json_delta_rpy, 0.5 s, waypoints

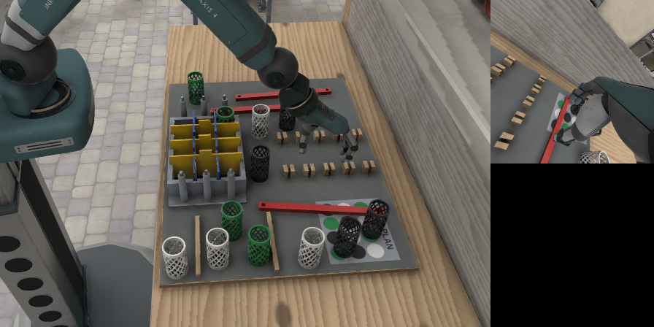R 623 -230 161, 0 1 -100, 91 -41 -1, 70, tips 15 4 125, 24 89 125, 6 89 126. Base. Camera 265 -867 843, 19 67 -71, 97 -26 2

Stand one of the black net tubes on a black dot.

{"arm": {"position": {"x": 74.0, "y": -116.8, "z": -11.8}, "rotation": {"roll": -0.6, "pitch": 0.0, "yaw": -5.5}, "grip": 0.74, "thumb": {"thumb_x": 0.1, "thumb_y": -0.2, "thumb_z": -0.1}, "index": {"index_x": 0.0, "index_y": 0.2, "index_z": 0.4}, "middle": {"middle_x": -0.1, "middle_y": 0.7, "middle_z": -0.2}}, "base": {"forward": -0.2, "left": 0.0, "turn_left": 0.0}}
